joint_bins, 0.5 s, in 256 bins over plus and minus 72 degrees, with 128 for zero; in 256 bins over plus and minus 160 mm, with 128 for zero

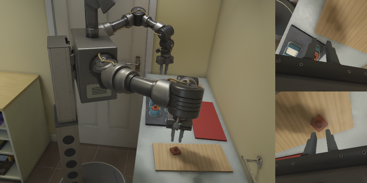R joints 109 66 -120 134 -75 -3 91, 360 -400 939, 0 1 -100, -90 43 0, 24. L joints 108 23 -115 94 -72 16 70, 558 204 994, 0 0 -100, 100 1 0, 24. Torso joints 755. Base. Camera -113 -1131 1647, 30 82 -48, 95 -32 5

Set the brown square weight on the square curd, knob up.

127 130 127 126 128 127 125 56 128 128 128 128 128 128 128 57 128 128 128 128
